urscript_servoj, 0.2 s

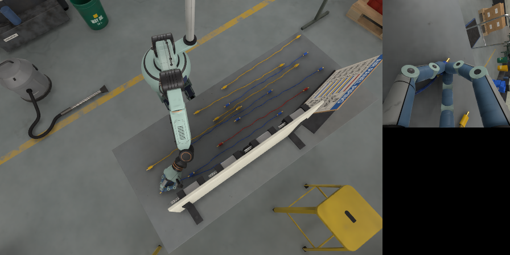R joints 21 53 73 100 -39 -2, 597 -421 871, 21 -79 -58, -75 -51 42, 1, tips 0 -10 144, 5 2 143, -7 7 145. Torso joints 243. Base. Camera 844 -285 2083, -35 13 -93, 54 84 -8
servoj([0.3679, 0.9190, 1.2790, 1.7413, -0.6880, -0.0277])
rq_move(253)
set_thumb([0.000, -0.010, 0.144])
set_index([0.005, 0.002, 0.143])
set_middle([-0.007, 0.007, 0.145])
set_torso([0.243])
set_base([0.000, 0.000, 0.0000])

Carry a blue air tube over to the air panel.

servoj([0.3816, 0.8982, 1.2998, 1.7371, -0.6785, -0.0329])
rq_move(255)
set_thumb([0.000, -0.010, 0.143])
set_index([0.005, 0.003, 0.142])
set_middle([-0.005, 0.003, 0.142])
